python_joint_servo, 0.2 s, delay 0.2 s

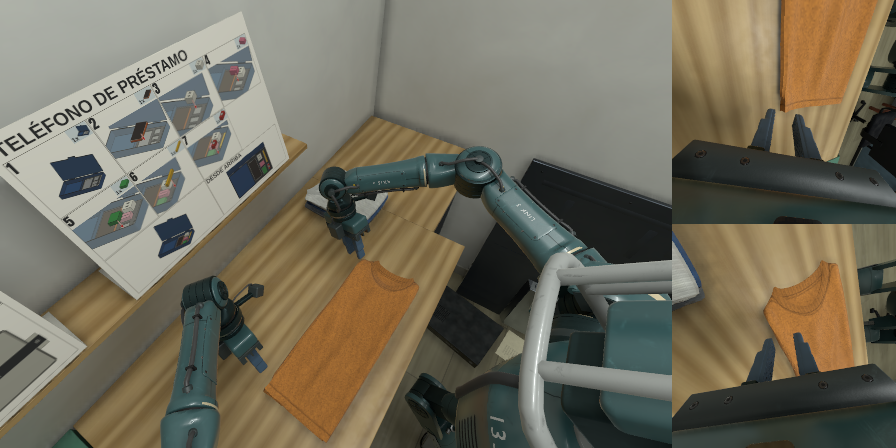R joints 99 27 -114 66 -60 93 -50, 504 -198 88, -37 4 -93, -92 11 38, 27. L joints 96 21 -109 63 117 -96 -58, 502 155 88, -40 1 -92, -91 11 40, 26. Torso joints 322. Base. Camera 241 219 825, 38 -49 -79, -78 -62 0
right.servo_j([1.721, 0.478, -1.987, 1.146, -1.054, 1.616, -0.872])
right.gripper.move(0.027)
left.servo_j([1.670, 0.370, -1.904, 1.096, 2.039, -1.679, -1.013])
left.gripper.move(0.026)
torso.move(0.322)
base.move(0.000, 0.000, 0.000)

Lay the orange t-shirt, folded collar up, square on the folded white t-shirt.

right.servo_j([1.775, 0.567, -2.010, 1.434, -1.071, 1.415, -0.464])
right.gripper.move(0.031)
left.servo_j([1.660, 0.324, -1.877, 1.160, 1.978, -1.634, -1.152])
left.gripper.move(0.030)
